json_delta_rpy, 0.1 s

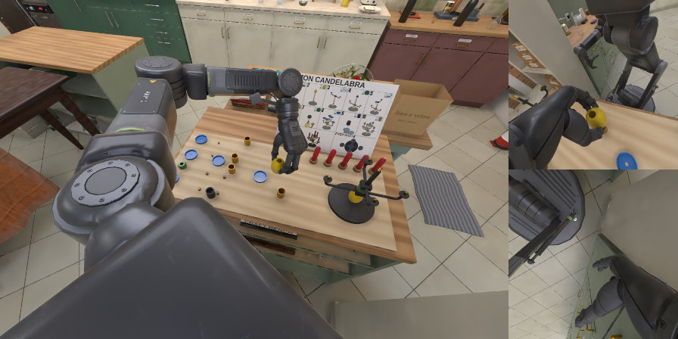R 38 -295 735, -86 -17 -48, 50 -10 -86, 96, tips 15 -12 123, 24 105 124, 6 106 125, -10 40 66, -21 39 60. L 352 245 1016, -25 8 -96, 30 95 0, 34, tips 15 -22 124, 24 -71 126, 6 -71 125, -10 -43 56, -22 -42 51. Base. Head 44 53. Camera 43 53 1465, 43 42 -80, 69 -72 0

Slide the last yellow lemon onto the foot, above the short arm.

{"left": {"position": {"x": 14.9, "y": -17.6, "z": 6.7}, "rotation": {"roll": 0.0, "pitch": 0.0, "yaw": 3.0}, "grip": 0.20}}
